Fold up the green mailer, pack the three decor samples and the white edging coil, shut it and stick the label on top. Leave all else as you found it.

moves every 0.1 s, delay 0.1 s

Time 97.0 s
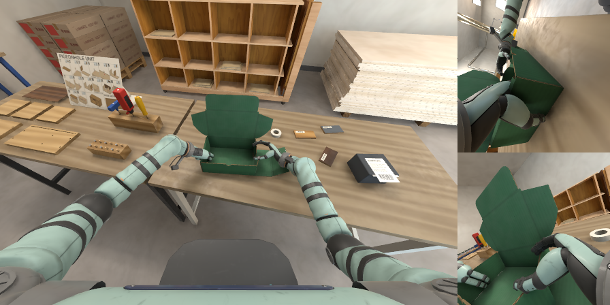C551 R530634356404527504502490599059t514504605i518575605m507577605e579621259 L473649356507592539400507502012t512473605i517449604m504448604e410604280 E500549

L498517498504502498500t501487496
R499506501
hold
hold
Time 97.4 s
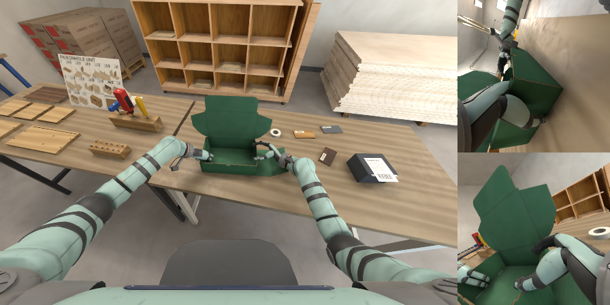C551 R530635357404527504502490600059t515505605i518575605m508577605e578621261 L473649356507592539400507502012t512474605i517450604m504448604e410604281 E500549

hold
hold
R499501503500500500500 L499501503500500500500
hold
hold
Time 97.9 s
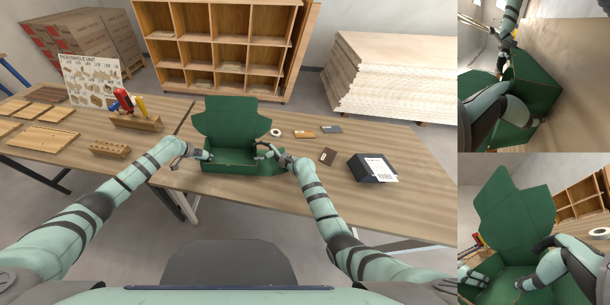C551 R530634357404527504502489599059t515505605i518575605m507577605e578621260 L472649356504593536400504501011t511473605i517449604m504448604e410603282 E500549

R500502500498500500500
hold
hold
hold
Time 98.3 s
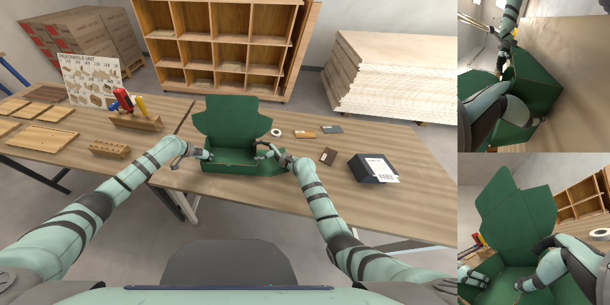C551 R530634356404527505502490599059t514504605i518575605m507576605e579621259 L473649356505592538400505501011t512472605i517449604m504448604e410603280 E500549

R499504499498500500500 L500510499503502497500t500489497
R499506499497499500500 L499516498505503497500
R499506499 L498517498504503498500t501487496
hold
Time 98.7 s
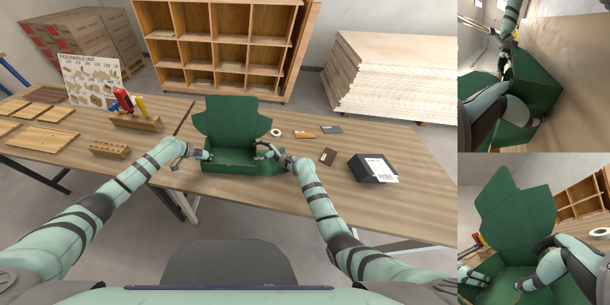C551 R530635356404527504501490600059t514504605i518575605m507577605e579621260 L473649356507591540400507502012t512474605i517450604m504448604e410604280 E500549

hold
hold
hold
R499501503500500500500 L499501503500500500500
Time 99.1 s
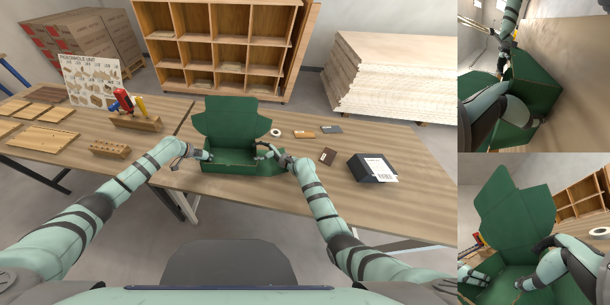C551 R530635356404527504501490600059t515505605i518575605m508577605e578621261 L473649356507592539400506502012t511474605i517450604m504448604e410604281 E500549

hold
Lt502488497
R500502500498500500500
hold
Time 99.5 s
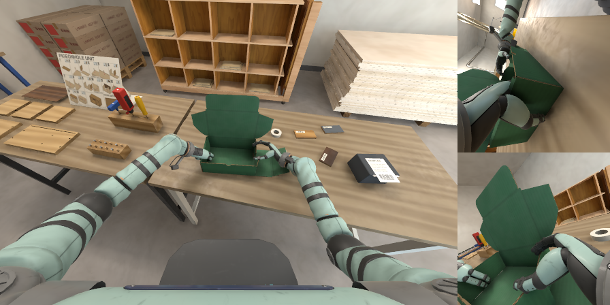C551 R530634356404527504501489599059t514504605i518575605m507576605e579621259 L473649355505593537400505501011t512472605i517449604m504448604e410603280 E500549

R500502500
hold
L500503500
R499504500498500500500 L500508499502502498500
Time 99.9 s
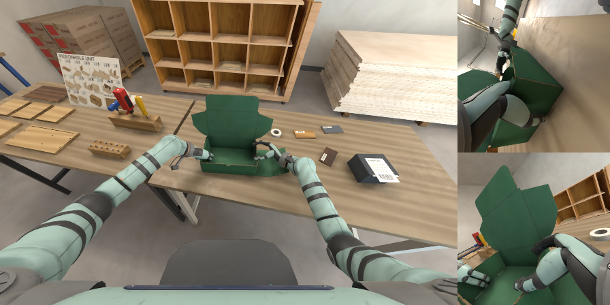C551 R530634356404527504501490599059t514504605i518575605m507576605e579621259 L473649356505592538400505501011t512472605i517449604m504448604e410603280 E500549

R499506500 L499515498504502497500
R499506500497500500500 L498517498504502497500
L498517499503502498500t502486496
hold
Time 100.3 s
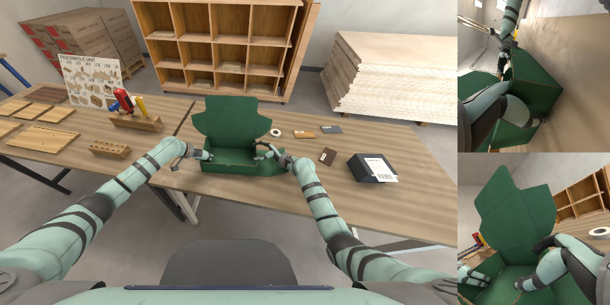C551 R530635357404527504502491600059t514505605i518575605m508577605e578621261 L473649356507592539400507502013t511474605i517450604m504448604e410604281 E500549

hold
hold
hold
R499501503500500500500 L499501503500500500500
hold
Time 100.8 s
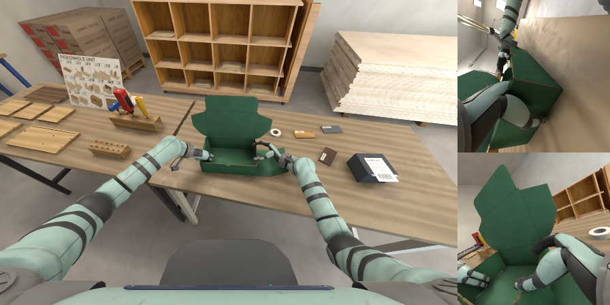C551 R530635357404527504502490599059t515505605i518575605m508577605e578621260 L473649356505592538400505501012t511474605i517450604m504448604e410603282 E500549

hold
R500502500498500500500 Lt501489497
hold
R500502500
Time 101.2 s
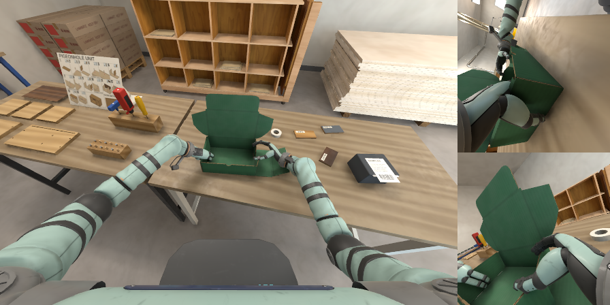C551 R530634356404527505502490599059t514504605i518575605m507576605e579621259 L473649356505592538400505501011t512472605i517449604m504448604e410603281 E500549

hold
L500504500501501498500t501488496
R499504499498500500500 L499510499503502497500
R499506499497499500500 L499516498505503497500
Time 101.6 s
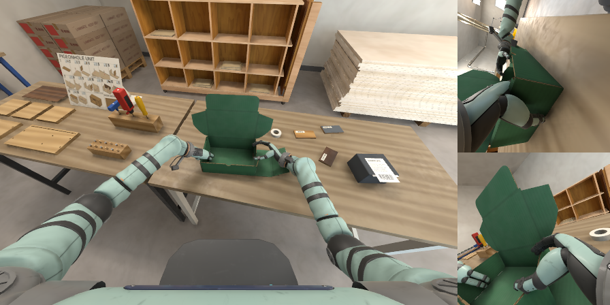C551 R530634356404527505502490599059t514504605i518575605m507576605e579621259 L473649356506592538400506501012t512473605i517449604m504448604e410604280 E500549

L498517499t502487496
hold
hold
hold
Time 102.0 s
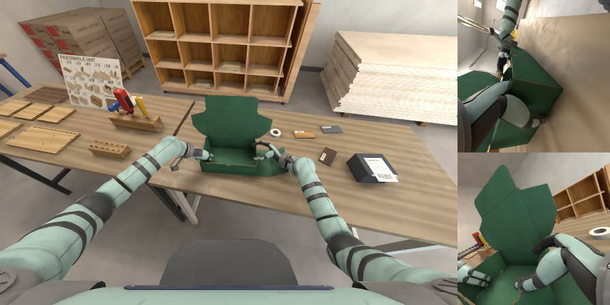C551 R530635357404527504501491600059t514505605i518575605m507577605e578621261 L473649356507592539400506502013t511474605i517450604m504448604e410604281 E500549

L497516500504502497500
hold
Lt503486496
R499501503500500500500 L499501503500500500500
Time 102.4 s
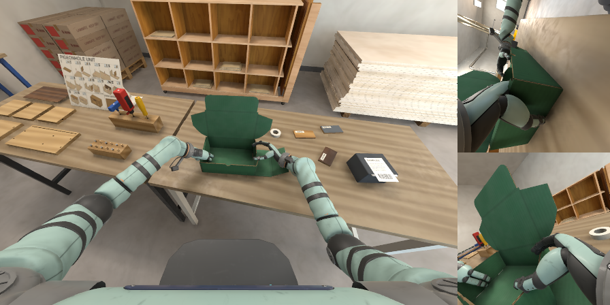C551 R530635356404527504501490600059t514505605i518575605m508577605e578621261 L473649356507592539400506502013t511474605i517450604m504448604e410604281 E500549

hold
hold
R499501500498500500500 Lt502488497
Lt501488497
